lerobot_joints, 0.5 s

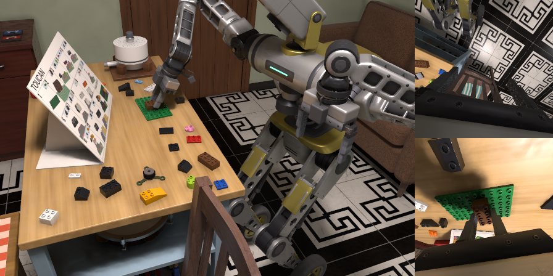R joints -9 118 -6 141 -115 57 76, 353 -353 856, 41 -21 -89, 18 97 -14, 31. L joints 152 76 -115 127 -56 109 -126, 270 300 1026, 0 0 -100, 0 100 0, 110. Torso joints 301. Base. Camera 877 692 1509, -48 -66 -57, -82 58 2
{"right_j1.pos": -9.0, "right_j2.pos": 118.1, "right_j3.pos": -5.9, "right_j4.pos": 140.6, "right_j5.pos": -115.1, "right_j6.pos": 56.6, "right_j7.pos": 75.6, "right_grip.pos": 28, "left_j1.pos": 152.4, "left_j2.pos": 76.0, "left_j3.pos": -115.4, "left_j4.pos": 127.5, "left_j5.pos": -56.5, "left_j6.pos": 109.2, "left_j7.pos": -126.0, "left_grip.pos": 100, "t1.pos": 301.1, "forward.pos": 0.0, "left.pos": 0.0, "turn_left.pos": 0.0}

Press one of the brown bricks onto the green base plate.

{"right_j1.pos": -3.7, "right_j2.pos": 116.9, "right_j3.pos": -12.5, "right_j4.pos": 134.7, "right_j5.pos": -101.0, "right_j6.pos": 49.2, "right_j7.pos": 62.3, "right_grip.pos": 17, "left_j1.pos": 152.4, "left_j2.pos": 75.8, "left_j3.pos": -115.4, "left_j4.pos": 127.3, "left_j5.pos": -56.4, "left_j6.pos": 109.2, "left_j7.pos": -126.0, "left_grip.pos": 100, "t1.pos": 300.3, "forward.pos": 0.0, "left.pos": 0.0, "turn_left.pos": 0.0}
